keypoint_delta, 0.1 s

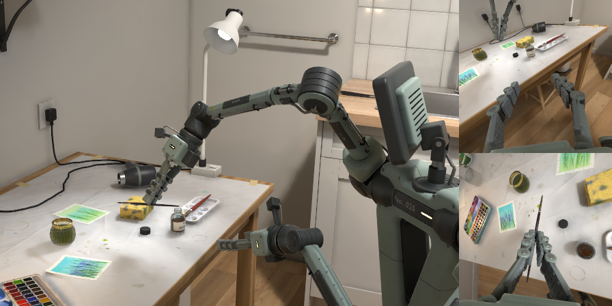R -172 633 1618, -52 82 -22, 50 50 71, 4. L 41 691 1504, -55 37 75, 80 0 60, 70. Camera 752, 1 30 95, 100 -3 0

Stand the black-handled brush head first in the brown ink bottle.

R508487515498494496500493479 L500500500
